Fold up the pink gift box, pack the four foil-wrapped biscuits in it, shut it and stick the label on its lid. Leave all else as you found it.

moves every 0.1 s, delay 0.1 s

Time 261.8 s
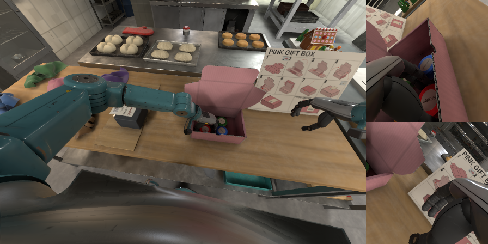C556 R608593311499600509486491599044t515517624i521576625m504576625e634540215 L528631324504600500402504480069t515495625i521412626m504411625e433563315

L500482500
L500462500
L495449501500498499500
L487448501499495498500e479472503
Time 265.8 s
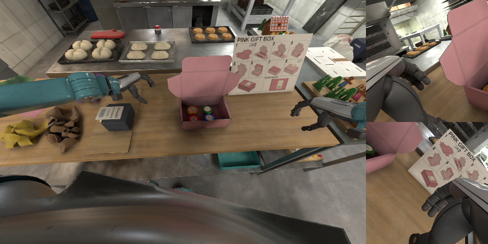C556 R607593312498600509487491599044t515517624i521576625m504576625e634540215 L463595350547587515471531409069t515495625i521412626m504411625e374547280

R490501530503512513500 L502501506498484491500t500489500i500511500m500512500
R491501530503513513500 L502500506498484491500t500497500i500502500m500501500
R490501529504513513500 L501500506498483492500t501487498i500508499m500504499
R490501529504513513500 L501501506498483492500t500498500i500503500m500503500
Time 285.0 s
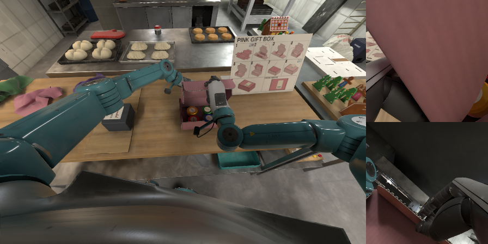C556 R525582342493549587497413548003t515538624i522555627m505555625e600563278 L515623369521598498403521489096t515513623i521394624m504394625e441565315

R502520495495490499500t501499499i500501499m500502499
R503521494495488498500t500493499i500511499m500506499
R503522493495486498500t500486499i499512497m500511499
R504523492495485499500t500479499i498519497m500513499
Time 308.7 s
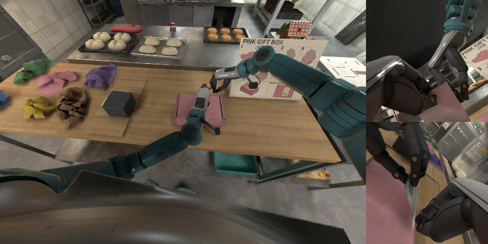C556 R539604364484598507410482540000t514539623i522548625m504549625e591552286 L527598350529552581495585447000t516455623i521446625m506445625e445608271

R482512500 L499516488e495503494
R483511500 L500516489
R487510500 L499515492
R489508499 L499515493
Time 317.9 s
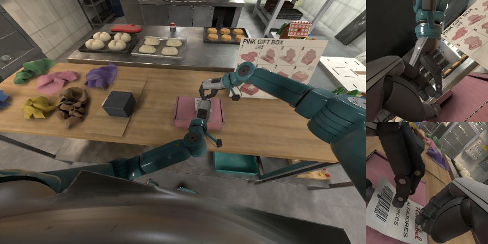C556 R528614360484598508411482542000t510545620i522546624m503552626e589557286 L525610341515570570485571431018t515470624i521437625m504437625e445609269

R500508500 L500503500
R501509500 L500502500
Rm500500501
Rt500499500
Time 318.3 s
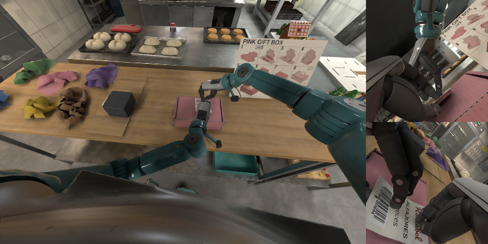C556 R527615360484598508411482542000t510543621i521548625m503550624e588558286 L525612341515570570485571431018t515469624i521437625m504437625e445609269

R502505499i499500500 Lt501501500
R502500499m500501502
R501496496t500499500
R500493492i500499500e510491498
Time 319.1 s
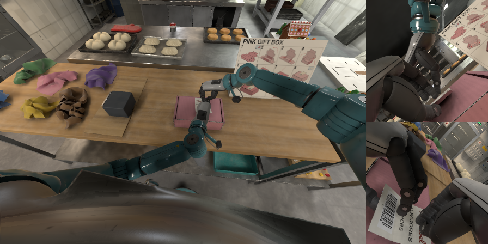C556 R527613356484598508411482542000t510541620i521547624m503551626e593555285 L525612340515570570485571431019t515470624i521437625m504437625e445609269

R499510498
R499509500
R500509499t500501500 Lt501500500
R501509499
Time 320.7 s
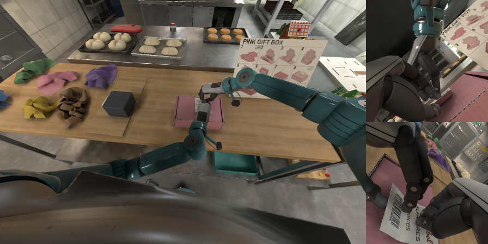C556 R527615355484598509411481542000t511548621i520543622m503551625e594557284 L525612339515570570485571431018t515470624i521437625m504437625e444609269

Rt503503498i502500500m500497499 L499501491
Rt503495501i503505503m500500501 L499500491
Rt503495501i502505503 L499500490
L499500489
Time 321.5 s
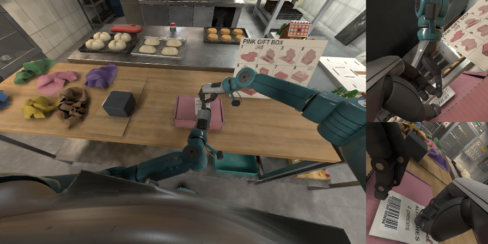C556 R527615355484598509411481542000t512545621i522545624m503550624e594557284 L524611330515570570485571431018t515470624i521437625m504437625e443611264

Ri502505502
hold
Lt500501500m500499500
R500505499t501498501 L494494499t500506500i500494500m500494500
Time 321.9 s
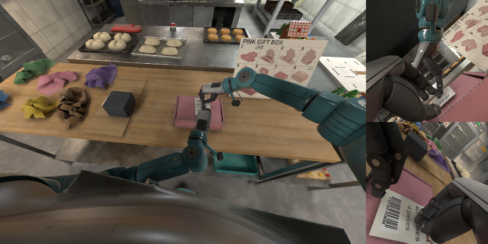C556 R527615355484598509411481542000t512543620i523546624m503550625e594557284 L524611329515570570485571431018t515470624i521437625m504437625e443611263

R499500499 L485484497t500512500i500488500m500488500
R498495496 L475481498t500515500i500485500m500485500e480499502
R497490491 L469485500e473497503
R498491488t502511496i498492497m501496498 L465490503i500495500m500495500e468496502
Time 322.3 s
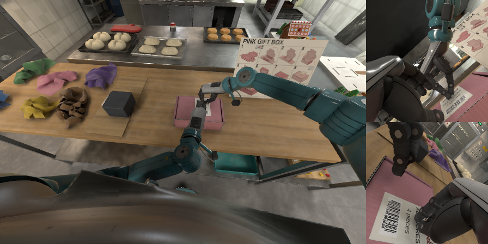C556 R526613353484598508411482542000t513542621i524550626m502552626e594556284 L517605328515570570485571431044t515482624i521423625m504423625e438611263

R499499486t504522490i496485492m501492495 L464493504e466495500
R500507490t504525488i496483491m502491494 L464495505e466494500
R500512495t503515493i500490495m502494497 L465495506e465491500
R500512499t505507497i505497499m502496498 L465496508e465489500
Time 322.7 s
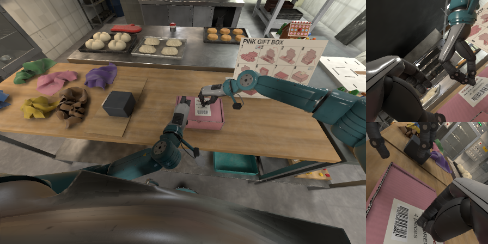C556 R526614349484598508411482542000t509547620i518545623m501551625e598554282 L501602330515570569485571431050t515486624i521421625m504421625e424608264

R499509500t502498500i502502501m501499500 L465497511e465487501
R500509500t500493502i500507503m500500501 L466498513e466485502
L466499515e466483502
R501505499 L466499515e467480501
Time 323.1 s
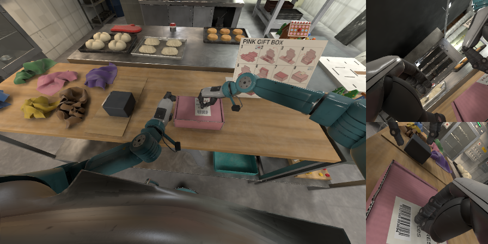C556 R526615349484598509411481542000t513545620i524548625m503550624e598556282 L487600335516570570485571431050t515486624i521421625m504421625e409603265

R501499498m500502502 L467499515e468479501
R501494496 L476498511
R499489492 L489499505
R499491489t501505499i499496499m500498499
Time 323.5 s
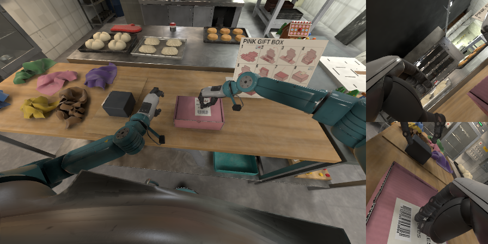C556 R526614347484598508411482542000t513542621i524550626m503551626e599554281 L475599340516570569485571431050t515486624i521421625m504421625e396595265

R499499488t503517494i497488495m501494497e507492497
R499507491t504526488i497482491m501490494
R500511496t503516493i497490495m501493496
R500512499t502506497i500498499m502496498
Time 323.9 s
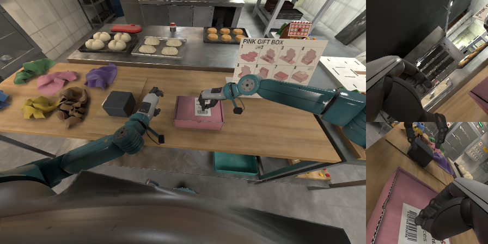C556 R525614343484598508411482542000t512549620i521544623m501550625e601552280 L475600340515570570485571431050t515486624i521421625m504421625e395594265

R500509501t501498500i502503501m502499499 L500500500
R500508500t499493502i500507503m501501501
hold
R500504499
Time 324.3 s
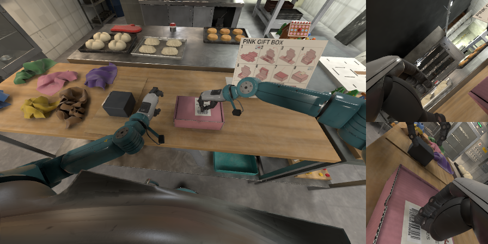C556 R525615344484598509411482542000t513548620i524547625m503550624e601554281 L475600340515570570485571431050t515486624i521421625m504421625e395595265

R500498498
R500493496t499495501
R499489492
R499491490t499494501i501502501
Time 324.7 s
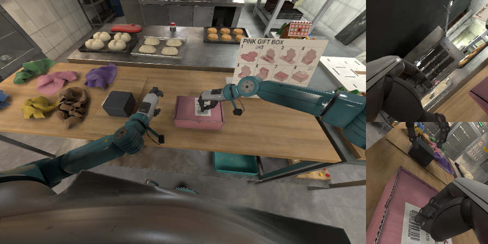C556 R525613343484598508411482542000t513547620i523548625m503551625e601552280 L475600340515570569485571431050t515486624i521421625m504421625e395594265

R499499489
R500507492
R500511496t499498501
R500512499
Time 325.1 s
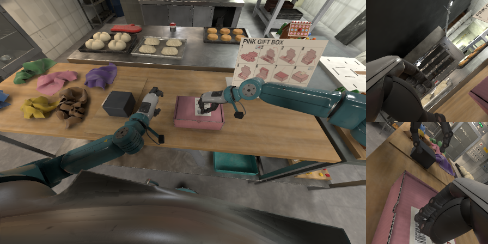C556 R525614339484598508411482542000t512542620i524549625m503551626e604551279 L475600340515570570485571431050t515486624i521421625m504421625e395594265

R500510500t500511496i499493498m501496498
R500508500t500512495i498492497m500496498
Rt499503499i498498499m500499500
Rt499497501i499504501m500501501
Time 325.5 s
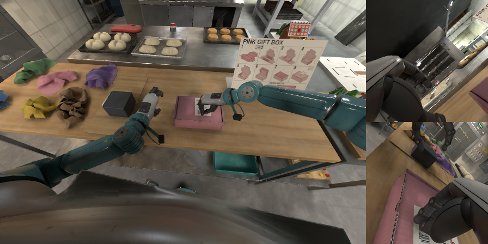C556 R524616339484598508411482542000t512545620i524545624m503549624e603553279 L475600340515570570485571431050t515486624i521421625m504421625e395594265

R502507499t499497501
Rt500498500m500502502
hold
Rt502511496i499495498m500497500
R502502499t503514495i499496499m500497499
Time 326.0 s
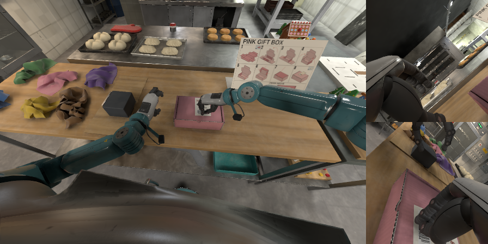C556 R525616339484598509411481542000t512542620i522546624m504549624e603553279 L475600340515570570485571431050t515486624i521421625m504421625e395595265

R507484498t502503500i500503500m500505501e506485499
R515468497t502481503i500520503m500519502e514477494
R529467493t501468504i501528502m500526501
R543480488t501471503i500524501m501518500
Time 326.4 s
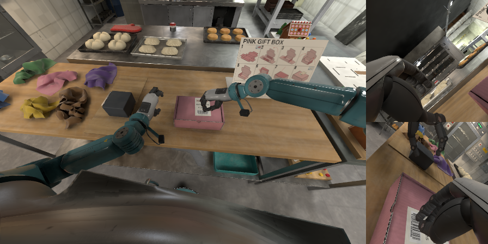C556 R529607338484598508411482542008t513536622i523557626m503561626e606548277 L475599340515570570485571431050t515486624i521421625m504421625e395594265

R552488487t501484501i498517499m501513499
R553491487499500500500
R552492487e524497468
R552492487e521496469
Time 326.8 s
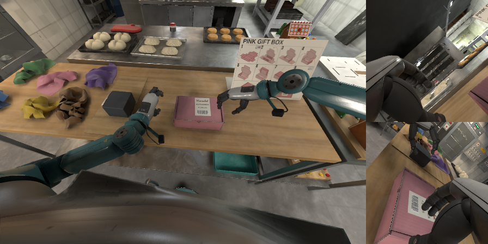C556 R550602332484598508411482542050t514514624i521578626m504579625e619546264 L475599340515570570485571431050t515486624i521421625m504421625e395594265

R552492488e518496470
R547493489
R528496493
R510499498
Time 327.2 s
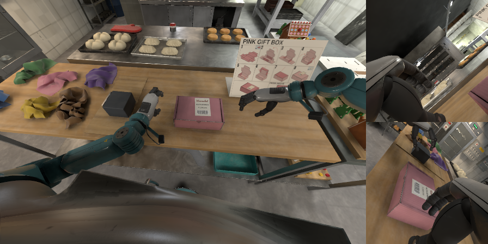C556 R570599327484598508411482542051t514514624i521579626m504580625e626545252 L475600340515570570485571431050t515486624i521421625m504421625e395594265

hold
hold
hold
hold
R499500500
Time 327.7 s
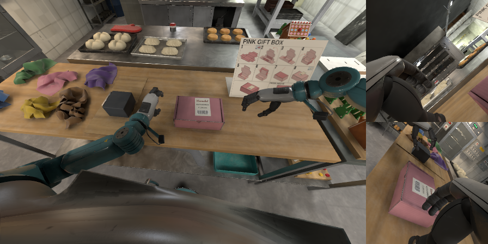C556 R571599327484598507411483542051t514514624i521579626m504580625e627545251 L475600340515570570485571431050t515486624i521421625m504421625e395594265

hold
hold
hold
hold
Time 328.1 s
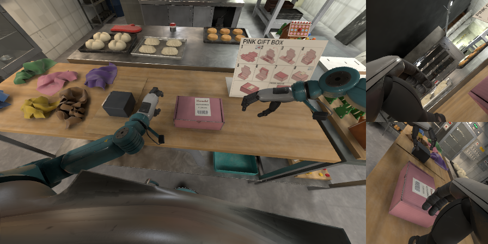C556 R571599327484598507411483542051t514514624i521579626m504580625e627545251 L475600340515570570485571431050t515486624i521421625m504421625e395594265

hold
hold
hold
hold
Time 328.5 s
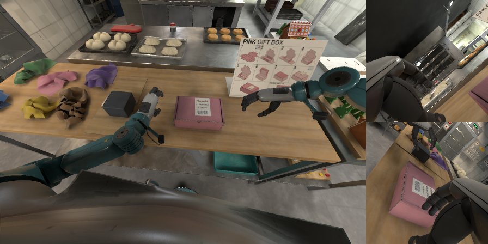C556 R571599327484598507411483542051t514514624i521579626m504580625e627545251 L475600340515570570485571431050t515486624i521421625m504421625e395594265

done
